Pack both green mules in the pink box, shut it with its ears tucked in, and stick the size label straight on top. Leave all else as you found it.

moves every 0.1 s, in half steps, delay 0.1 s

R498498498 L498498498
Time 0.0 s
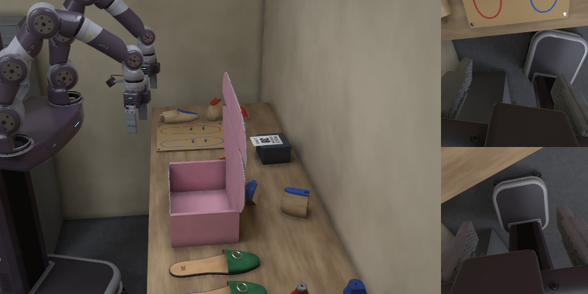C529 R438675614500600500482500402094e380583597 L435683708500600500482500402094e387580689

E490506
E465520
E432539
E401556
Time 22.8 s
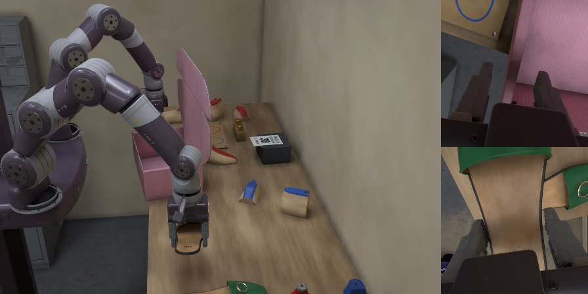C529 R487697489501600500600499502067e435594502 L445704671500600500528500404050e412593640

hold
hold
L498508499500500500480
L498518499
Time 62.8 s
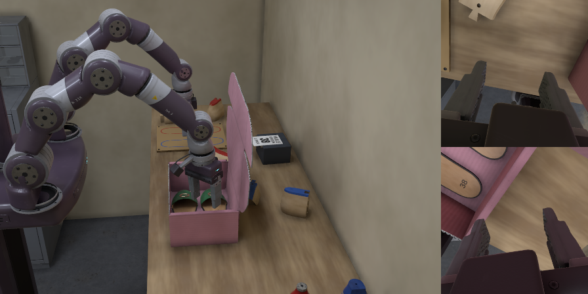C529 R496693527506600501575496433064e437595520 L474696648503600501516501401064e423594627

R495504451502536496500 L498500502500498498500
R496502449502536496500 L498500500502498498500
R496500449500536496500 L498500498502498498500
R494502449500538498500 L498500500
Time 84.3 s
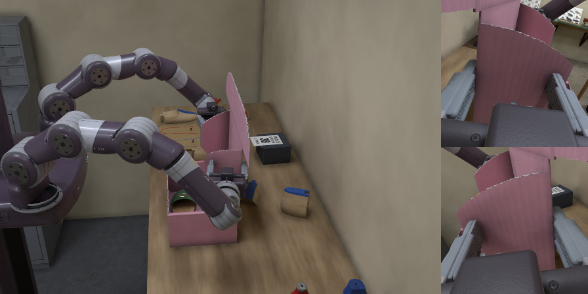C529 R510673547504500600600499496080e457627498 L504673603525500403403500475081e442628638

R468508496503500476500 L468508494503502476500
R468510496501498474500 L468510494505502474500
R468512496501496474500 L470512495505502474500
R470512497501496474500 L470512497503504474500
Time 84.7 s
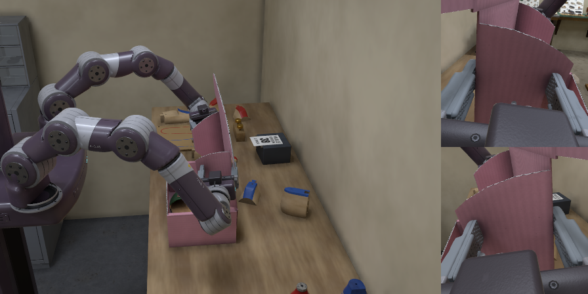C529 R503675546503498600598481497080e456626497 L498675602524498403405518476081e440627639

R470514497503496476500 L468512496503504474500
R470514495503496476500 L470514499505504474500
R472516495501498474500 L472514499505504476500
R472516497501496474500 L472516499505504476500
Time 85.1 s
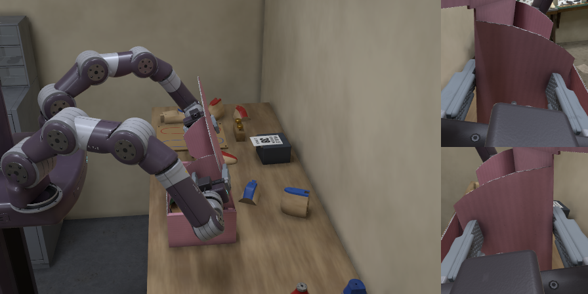C529 R498678545500496600593463498081e455628496 L492678602520497402409536480081e440628639

R474516497501494474500 L472518499505506474500
R476518497499494476500 L474520499505506474500
R476518495499496476500 L476520497505504476500
R478518496501496476500 L478520498504504478500
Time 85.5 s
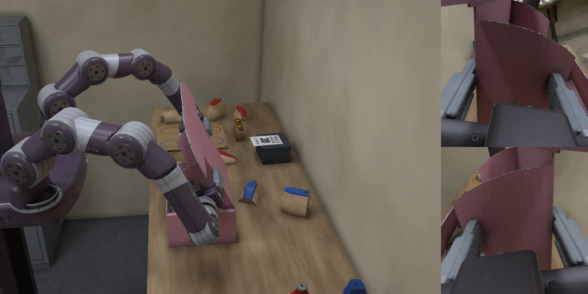C529 R494682544496497600586449502080e455629496 L487682602517497401416551484081e439630640

R480518496500496478500 L480520500506504481500
R484516496500496484500 L484518500506504483500
R488510499499498488500 L488512501503502488500
R492504499 L492506499501502494500
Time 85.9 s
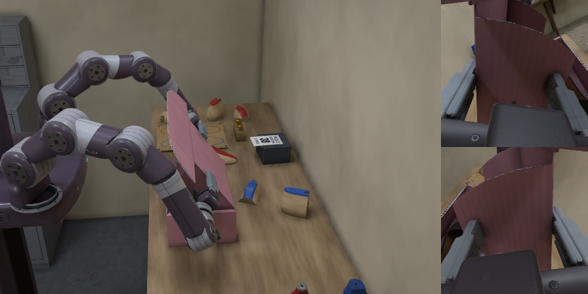C529 R490686543493498600577436504080e455632495 L484686602514498401424564488081e439633641

hold
R498498502500500500500
R498498502
hold
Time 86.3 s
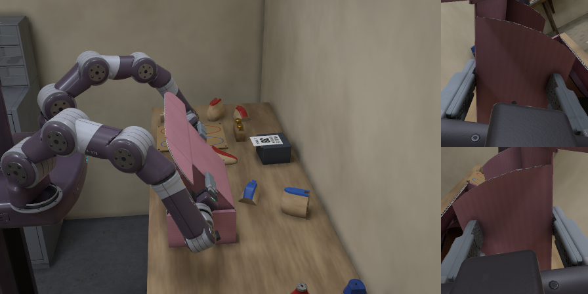C529 R490686543493498600576436504080e454632495 L484686602513498401424564489081e439633641

hold
R492502497498498496500 L492502499502502496500
R486506496497494494500 L484506500505504494500
R483508494493492491500 L480508500509506493500
R485508494491488489500 L482508502511510491500
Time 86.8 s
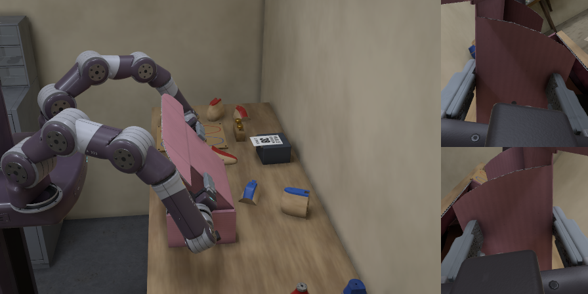C529 R488688543490501599574433508080e454632495 L481688602510501401426567493081e438632641

R487510494489486487500 L486508502515514490500
R491512493485484486500 L492510503517516490500
R495510493483484486500 L492508503517516492500
R495510493483484486500 L491508505519516492500
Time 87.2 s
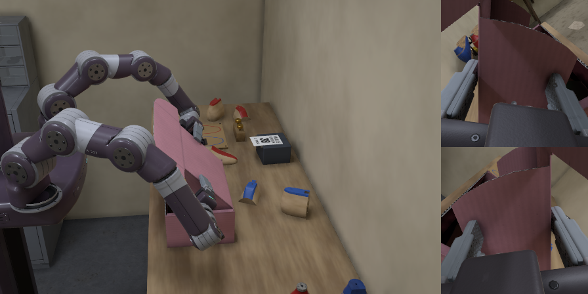C529 R486690541479512597565428523080e455631495 L479690603500512401431572509080e439631640

R495510493483484486500 L493508505519516490500
R493510493481484488500 L493508505519516490500
R494510495481484486500 L493508505519516490500
R494510495481484486500 L493510505521514488500
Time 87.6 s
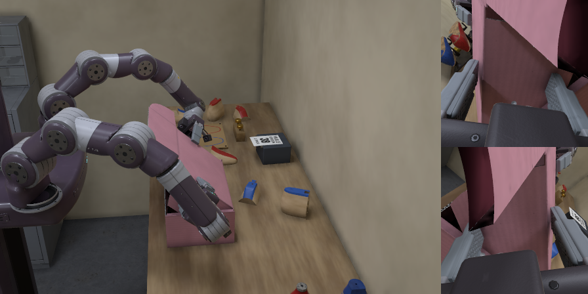C529 R486692540471524593556426537080e455630496 L478692604491524403437574524080e439630639

R492510495484486484500 L494512503519514488500
R492512495484488482500 L494512503520512486500
R490516497484490480500 L492516503518510484500
R490518497484490478500 L492518503518510482500
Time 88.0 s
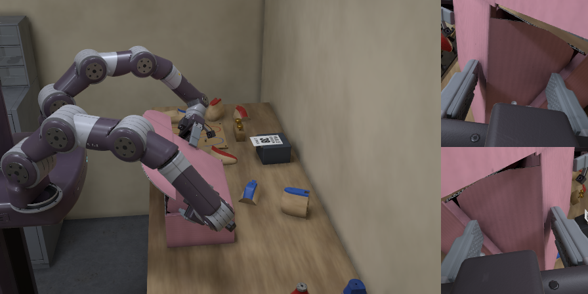C529 R485695538467540585541425552080e454625499 L477695605485540410449575542080e439626637

R490520497486492478500 L492520503518510482500
R492520497489492477500 L494520503518508480500
R494520495488494479500 L494520501516504482500
R496518496490496481500 L494520501514504483500
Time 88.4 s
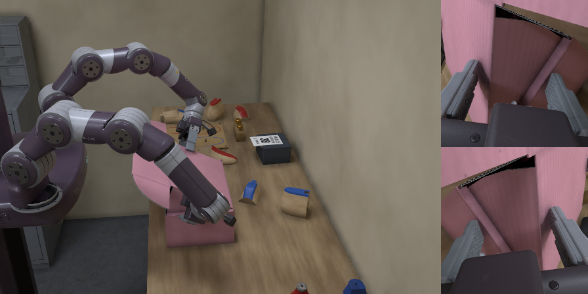C529 R483700538470553579526424560080e452622501 L476700606487553416462575553080e437622635

R498516498492496483500 L494516501510504485500
R498512498493496487500 L496512502507504489500
R498506500497498494500 L496506500505502494500
hold
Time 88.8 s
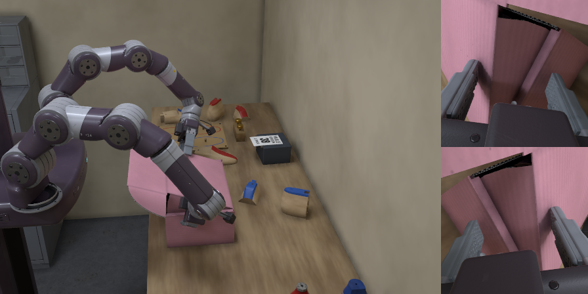C529 R483703537473558576518425564080e451620501 L476703606489558419469575558080e436621634

R498498500
hold
R498498500500500498500 L498500500502500498500
R498502500498500496500 L498502500502500496500
R498504500499500494500 L498506502503500494500
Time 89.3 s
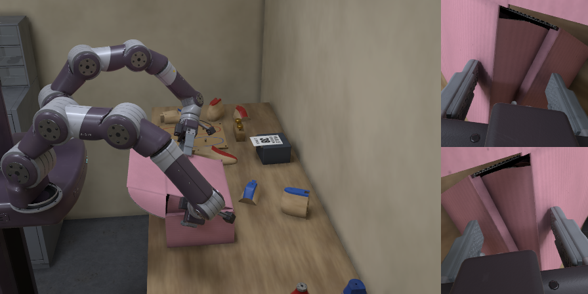C529 R483703537473559576517425564080e451620501 L475703606490559420470575559081e436620634

R496508500499500492500 L498510502503500490500
R496512500497500490500 L496512502505500489500
R496512498497500488500 L496512500505502489500
R498510498497498488500 L498510500505502491500
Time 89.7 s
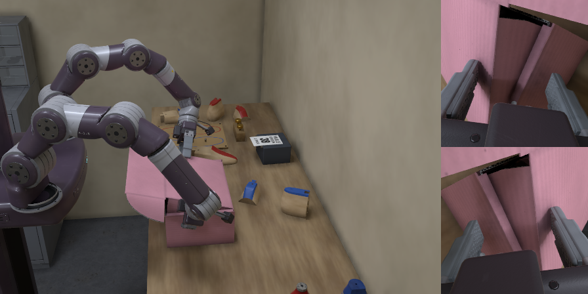C529 R483705537478562575511425565080e449619502 L475706606494562421476575561081e435620633

R498510498497498488500 L498510502505500491500
R498512500497500488500 L498512502505500489500
R498512500499500488500 L500512502505500489500
R498512498499500488500 L500512500505500489500
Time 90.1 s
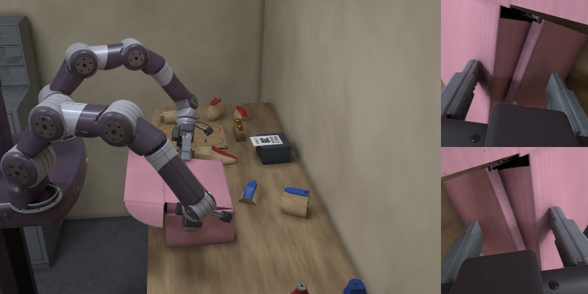C529 R483708537482565574505425566080e448619502 L475708607498564423481575563081e434619633

R500510498497500490500 L500512500505500489500
R500510500499500490500 L500510500505500489500
R500510500499500488500 L500510500503500490500
R500510500499500490500 L498510500503502492500
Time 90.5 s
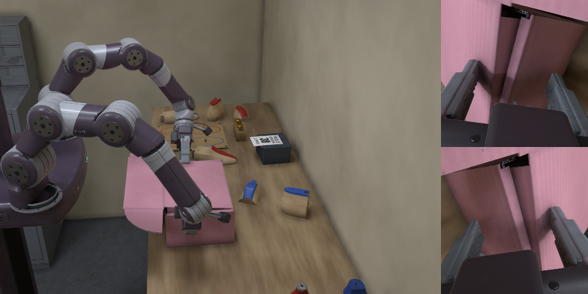C529 R483711537488566574498425566080e447619502 L476711607504566425487574566080e433619633

R500508498499500492500 L498506500503500492500
L500502500
L498500500500500498500
hold
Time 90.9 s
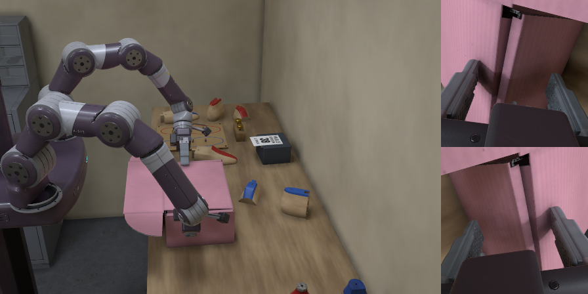C529 R484712537490567574495426567080e447619501 L476712607506567426490574566080e433619633

hold
L497484510500500500514
L496470522
L497458530500494504500
L496452532499486510500
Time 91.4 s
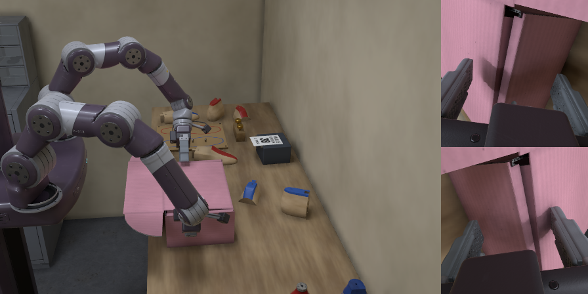C529 R484712537490567574495426567080e447619502 L475708610506567426490574566094e431616634

L490448531498478518500
L488448531498474522500
L487454527495472524500
L487462523495470524500
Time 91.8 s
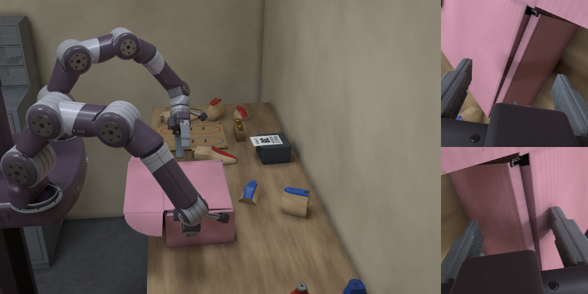C529 R484712537490567574495426567080e447619502 L474697616510567426469572562094e425609636

L490470519496472522500
L490476515494472521500
L490480513491472523500
L491480511491472523500
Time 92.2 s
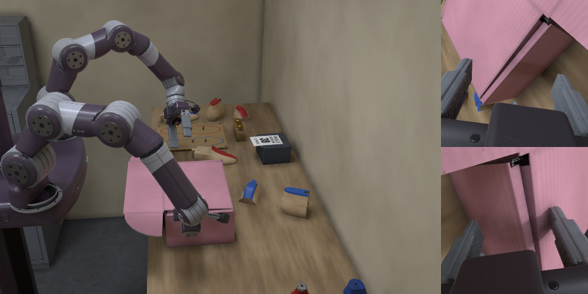C529 R484712537490567574495426567080e447619502 L472692620515566426448568551094e422605637

L491480511494472521500
L489484511494472521500
L489486509493472523500
L489486507491472523500
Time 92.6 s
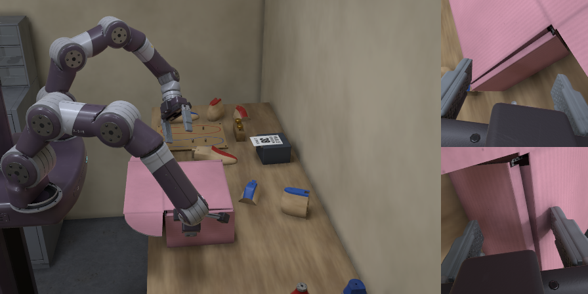C529 R484712537490567574495426567080e447619502 L470688623520565427426559532094e418601638

L489486507491472523500
L489488507492472521500
L488488503494470521500
L488490501493470523500
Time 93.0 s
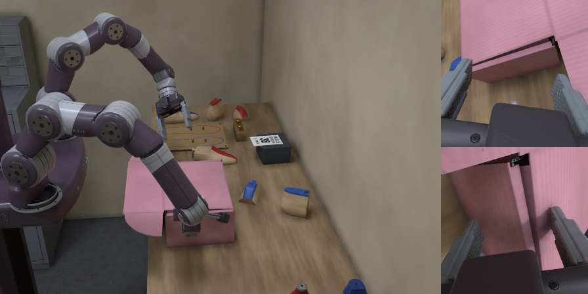C529 R484712537490567574495426567080e447619502 L468686624525564427412547511094e415598638

L488490501491472523500
L488490501490472521500
L488490499490474521500
L486490496488474521500
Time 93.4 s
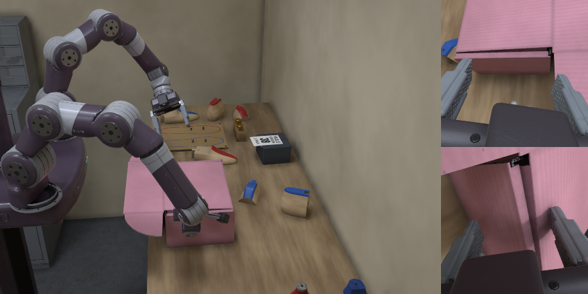C529 R484712537490567574495426567080e447619502 L466684625530564429406532489094e412596637

L484488496486472521500
L484488496486472521500
L484490496487474523500
L485490494488474521500
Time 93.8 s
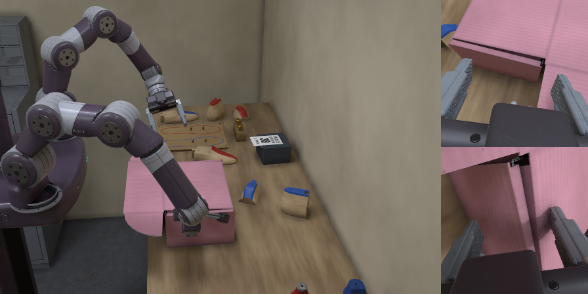C529 R484712537490567574495426567080e447619502 L463682624534562430407514467094e409593636

L483490494486472521500
L482492496486472521500
L484492496488474521500
L484492496488474521500
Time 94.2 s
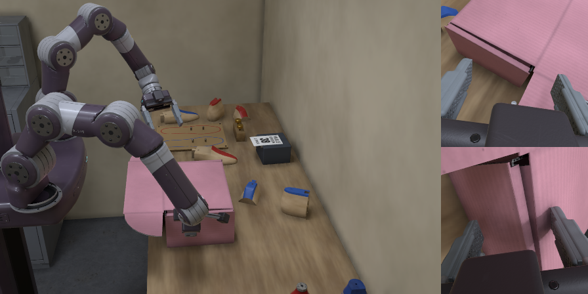C529 R484712537490567574495426567080e447619502 L460681623539561431415496448094e405591635

L485494494485472523500
L485496494485472523500
L485496494486474521500
L486496496484474518500
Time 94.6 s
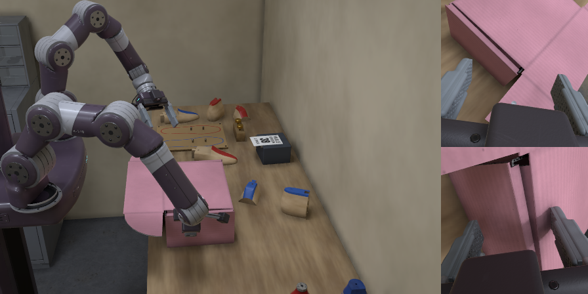C529 R484712537490567574495426567080e447619502 L457680622543561434429478433094e402588633

L486498496482474518500
L487500494482474520500
L487502494482474520500
L487504494482476518500
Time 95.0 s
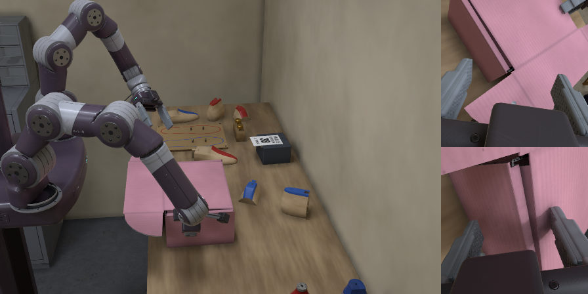C529 R484712537490567574495426567080e447619502 L455680621548559435448459425094e401588633

L489506495482476518500
L489508495480474518500
L489510495480474520500
L488510497482474520500
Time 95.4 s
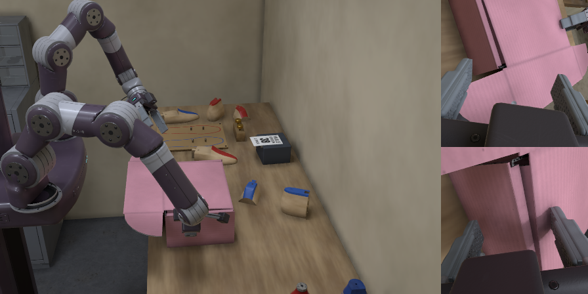C529 R484712537490567574495426567080e447619502 L453681620552556436469443424094e400588634

L488510497482474518500
L491510495482474518500
L491512495482476518500
L489512495484480516500
